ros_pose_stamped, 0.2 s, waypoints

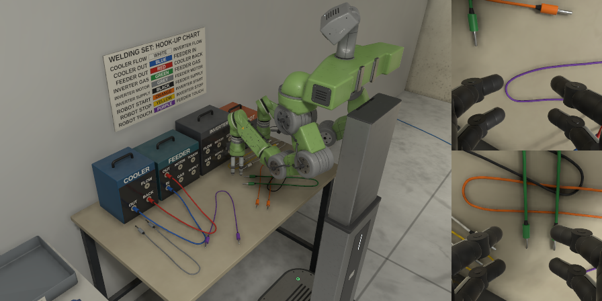R 419 -82 163, 0 0 -100, -65 76 0, 44, tips 19 -30 147, 18 30 146, -18 30 146, -18 -30 146. L 405 121 170, -1 0 -100, -64 76 1, 44, tips 18 30 147, 18 -30 146, -18 -30 146, -18 30 147. Base. Camera -576 1285 1227, 57 -63 -53, -74 -67 1
right_pose: {position: {x: 0.4186, y: -0.0820, z: 0.1629}, orientation: {x: -0.346, y: 0.938, z: 0.000, w: 0.002}}
right_gripper: {position: 0.0443}
right_thumb: {thumb_x: 0.0186, thumb_y: -0.0300, thumb_z: 0.1466}
right_index: {index_x: 0.0184, index_y: 0.0303, index_z: 0.1463}
right_middle: {middle_x: -0.0184, middle_y: 0.0303, middle_z: 0.1465}
right_ring: {ring_x: -0.0184, ring_y: -0.0300, ring_z: 0.1463}
left_pose: {position: {x: 0.4052, y: 0.1210, z: 0.1700}, orientation: {x: 0.343, y: -0.939, z: -0.003, w: 0.002}}
left_gripper: {position: 0.0440}
left_thumb: {thumb_x: 0.0184, thumb_y: 0.0299, thumb_z: 0.1466}
left_index: {index_x: 0.0184, index_y: -0.0300, index_z: 0.1464}
left_middle: {middle_x: -0.0184, middle_y: -0.0297, middle_z: 0.1463}
left_ring: {ring_x: -0.0184, ring_y: 0.0303, ring_z: 0.1467}
base: {forward: 0.0000, left: 0.0000, turn_left: 0.000}

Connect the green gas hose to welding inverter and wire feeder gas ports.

right_pose: {position: {x: 0.4143, y: -0.0899, z: 0.1233}, orientation: {x: -0.346, y: 0.938, z: 0.001, w: 0.002}}
right_gripper: {position: 0.0447}
right_thumb: {thumb_x: 0.0186, thumb_y: -0.0300, thumb_z: 0.1461}
right_index: {index_x: 0.0184, index_y: 0.0306, index_z: 0.1461}
right_middle: {middle_x: -0.0184, middle_y: 0.0300, middle_z: 0.1464}
right_ring: {ring_x: -0.0184, ring_y: -0.0297, ring_z: 0.1462}
left_pose: {position: {x: 0.4057, y: 0.1214, z: 0.1696}, orientation: {x: 0.341, y: -0.940, z: 0.000, w: 0.002}}
left_gripper: {position: 0.0435}
left_thumb: {thumb_x: 0.0185, thumb_y: 0.0299, thumb_z: 0.1463}
left_index: {index_x: 0.0184, index_y: -0.0305, index_z: 0.1462}
left_middle: {middle_x: -0.0184, middle_y: -0.0299, middle_z: 0.1462}
left_ring: {ring_x: -0.0184, ring_y: 0.0307, ring_z: 0.1468}
base: {forward: 0.0000, left: -0.0003, turn_left: 0.000}
